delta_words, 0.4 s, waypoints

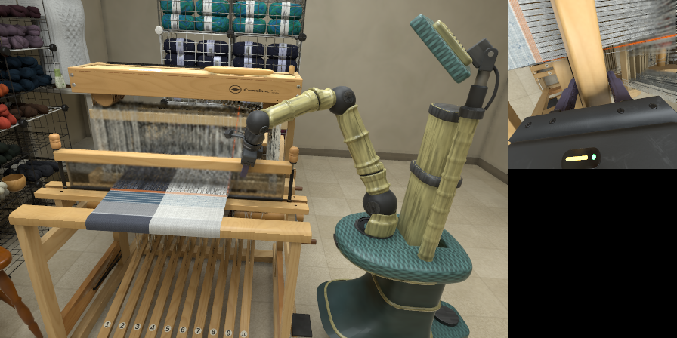R -16 465 1079, -18 89 42, 4 -42 91, 53. Camera 1314, 2 40 92, 100 -4 0

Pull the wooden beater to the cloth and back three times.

R right 5 down 22 away 119 tipaway 0 close 10
